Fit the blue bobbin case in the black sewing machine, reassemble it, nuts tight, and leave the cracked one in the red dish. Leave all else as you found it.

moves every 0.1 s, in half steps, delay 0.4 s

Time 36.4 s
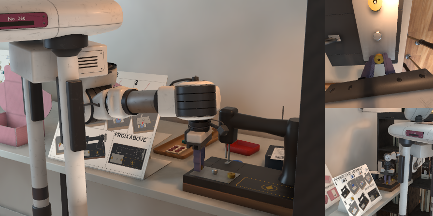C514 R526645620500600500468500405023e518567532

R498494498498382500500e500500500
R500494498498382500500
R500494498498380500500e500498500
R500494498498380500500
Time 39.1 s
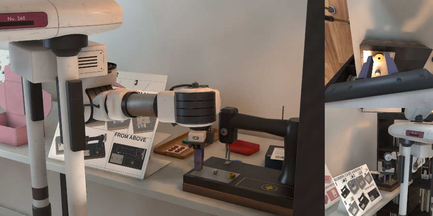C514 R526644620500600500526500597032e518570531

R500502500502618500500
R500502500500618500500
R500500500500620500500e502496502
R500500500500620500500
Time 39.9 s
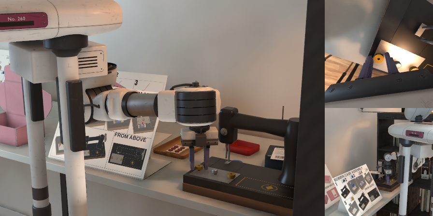C514 R526645619500600500600500497032e518570531

R500500500500618500500
R500498500502618500500e498494500
R500500500502618500500
R500500500500612500468
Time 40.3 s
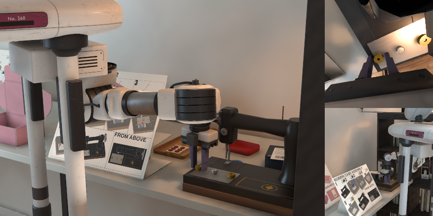C514 R526645620500600500565500424032e518568531

R500500502500574500500
R500500500
hold
hold
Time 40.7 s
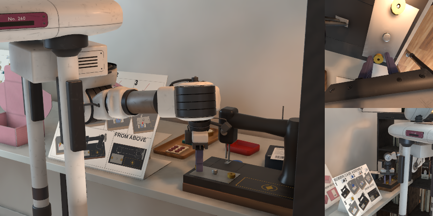C514 R526645619500600500489500401032e518567532

hold
R500500500500492500500
R500498500500454500500e500496502
R500498500500412500500
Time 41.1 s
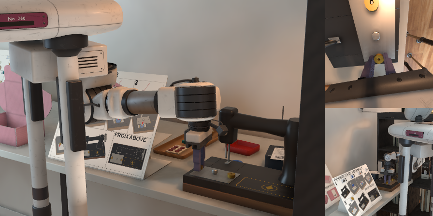C514 R526645620500600500457500410024e518568532

R500498500500388500500e498502498
R500496498500382500500
R500496498500380500500e498504500
R500494498498382500500
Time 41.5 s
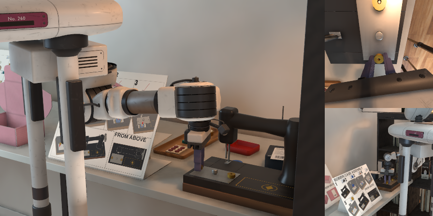C514 R526645620500600500477500403024e518567532

R500494498498382500500e500500498
R500494498498382500500
R500494498498382500500e500498498
R500494498498382500500
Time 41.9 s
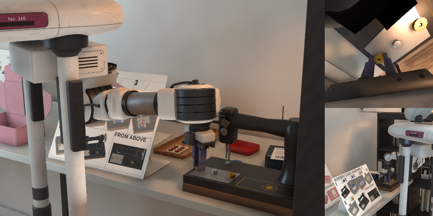C514 R526645620500600501556500417024e518569531

R500494498498380500500e500496498
R500494498498380498500
R500494498500382498500
R500494498500382500500e498500496
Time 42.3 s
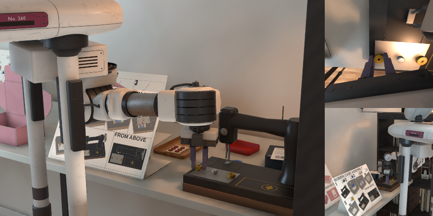C514 R526645620500600501599500484024e518570531

R502494498498382500500
R502494498498388498500
R502496498500428498500e498500498
R502496498500470498500
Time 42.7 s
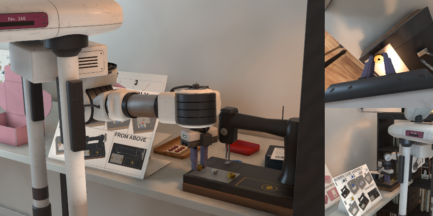C514 R526645620499600501578500562024e518571531

hold
hold
R502496498500502500510
R502496498500502500508
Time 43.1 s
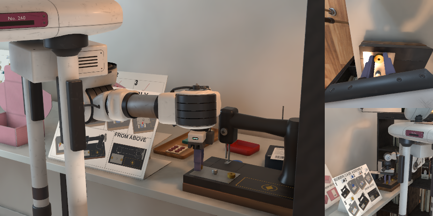C514 R526645620499600500526500596024e518572531

hold
hold
R500498500500508498500
R500500500500546500500
R500502500500588500500e500498500
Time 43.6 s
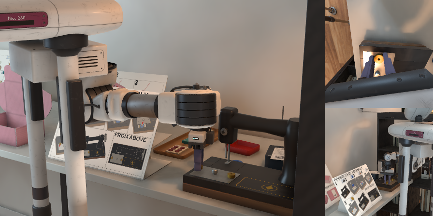C514 R526645620499600500525500597024e518571531

R500502500500614500500
R500502500500618500500e500492502
R500502500500618500500
R500502500500618500500
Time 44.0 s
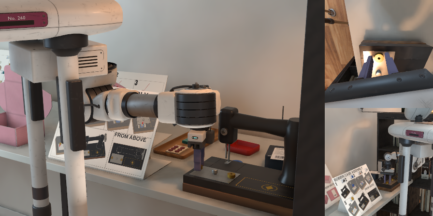C514 R526644620500600500537500593032e518571531

R500502502502618500500e500496500
R500500500502618500500
R500500500500618500500
R500500500500620500500e500494500
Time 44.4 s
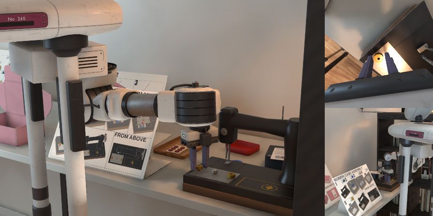C514 R526645620500600500596500528032e518571531

R500500500500620500500
R500500500500618500500e500492500
R500500500502618500500
R500500500502618500500e498492500
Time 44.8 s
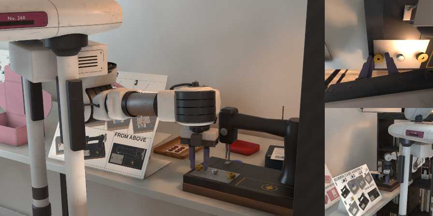C514 R526645620500600500591500458032e518570531

R500500500502618500500
R500500500500610500468
R500500500500572500500
R500498500500530500500
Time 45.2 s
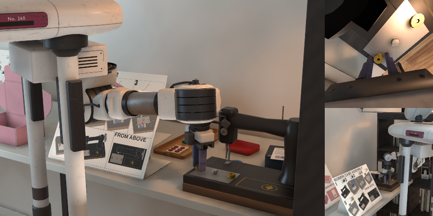C514 R526645620500600500529500404032e518569531

hold
hold
hold
R500500500500492500500
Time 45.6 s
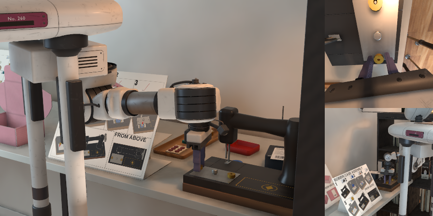C514 R526645620500600500460500408032e518568531

R500500500500454500500e500496502
R500498500500412500500
R498498500500388500500e498500498
R498496500498382500500
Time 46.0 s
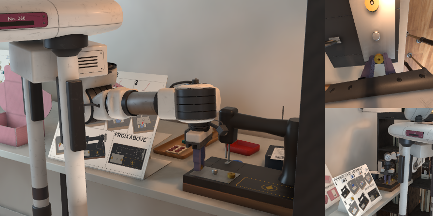C514 R526645620500600500458500409024e518568531

R498496498498382500500
R498494498498382500500e500504500
R500494498498382500500
R500494498498380500500e500498500
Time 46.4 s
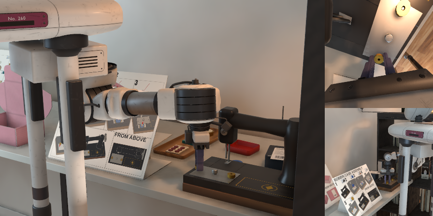C514 R526645620500600500517500401024e518569531

R500494498498380500500
R500494498498382500500e500498498
R500496498498382500500
R500496498500382500500e500500502
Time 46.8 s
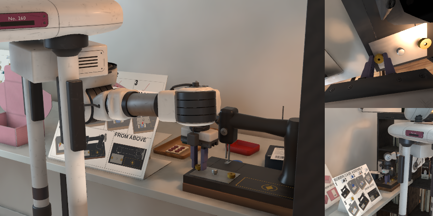C514 R526645620500600500584500446024e518570531

R500500498500382500500
R500500498500382500500e498498498
R500500498498382498500
R500500498498388498500
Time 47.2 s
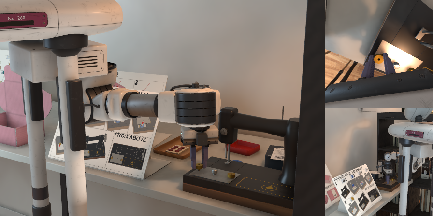C514 R526644620500600500597500526024e518571531

R502500498500426500500
R502500498500470500500
hold
hold
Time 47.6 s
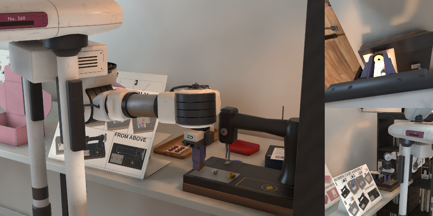C514 R526644620500600500547500588024e518571531

R505484488500504500500e489482491
R514470475500506500500
R529472448498512500500
R543488431500518500500
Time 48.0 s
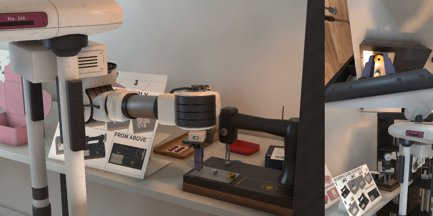C514 R526644620500600500525500597024e518572531

R559500426500522500500
R571502430500522500500e460500465
R576502437498522500500e477498482
R578504441498522498500e485500489
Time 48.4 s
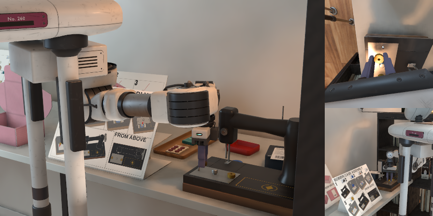C514 R530640613500600500530500595024e513569527

R567510450500520498500e490506493
R553518461500516498500
R529528478
R510532493
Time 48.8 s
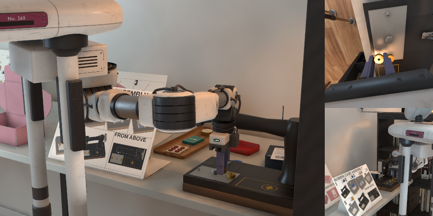C514 R546641598499600500546500589024e504570519

R500522500500500500500
hold
hold
R500502500500500500511
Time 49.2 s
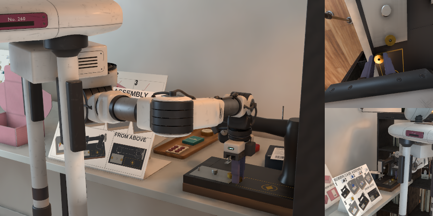C514 R553645592500600500553500585024e504572518

hold
hold
hold
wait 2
R500490502500524500500
